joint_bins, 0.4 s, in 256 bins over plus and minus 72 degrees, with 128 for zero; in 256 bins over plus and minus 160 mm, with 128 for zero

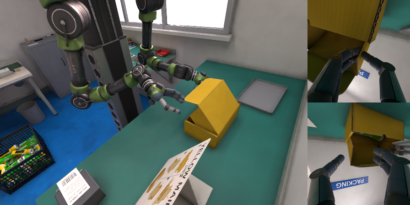R joints -44 -22 134 -64 -74 -53, 455 -60 163, 83 32 -46, -40 91 -9, 70, tips 0 -44 146, 12 43 147, -12 43 146. L joints -9 -25 120 -57 -32 -29, 527 165 125, 91 -38 -14, 36 92 -15, 0, tips 0 13 144, 12 -2 146, -12 -4 145. Torso joints 585. Base. Camera 745 -477 602, -57 52 -63, 74 66 -12

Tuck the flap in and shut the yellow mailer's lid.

133 167 124 149 103 48 141 128 128 128 128 128 128 128 128 128 128 128 128 128 128 128 0 128 128 128 128 128 128 128 128 128 128 128 128 128
